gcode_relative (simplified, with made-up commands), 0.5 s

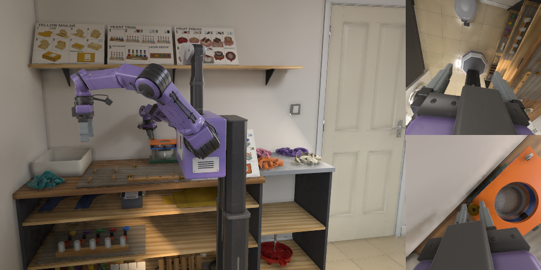R 232 -890 1014, -20 -28 -94, -82 57 0, 28. L 499 97 1207, 0 0 -100, 0 -100 0, 94. Base. Camera 273 1319 1417, -18 -97 -17, -98 18 0

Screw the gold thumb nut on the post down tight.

T1 G91 G1 X0.6 Y-0.5 Z-0.4 A0.0 B-0.1 C14.5 S42.7
